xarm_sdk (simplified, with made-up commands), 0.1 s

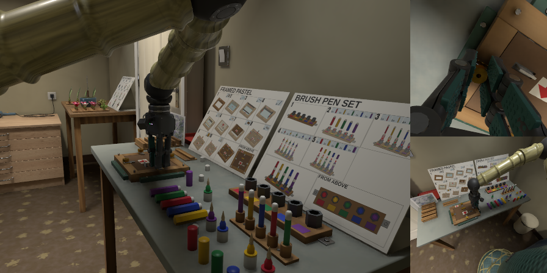R 628 -71 852, 0 0 -100, -6 100 0, 16. Camera 161 -872 1124, 61 76 -21, 78 -62 2
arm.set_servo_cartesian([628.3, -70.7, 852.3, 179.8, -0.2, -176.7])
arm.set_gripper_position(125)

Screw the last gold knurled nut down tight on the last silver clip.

arm.set_servo_cartesian([629.3, -70.6, 851.2, 179.8, -0.2, -201.7])
arm.set_gripper_position(1)
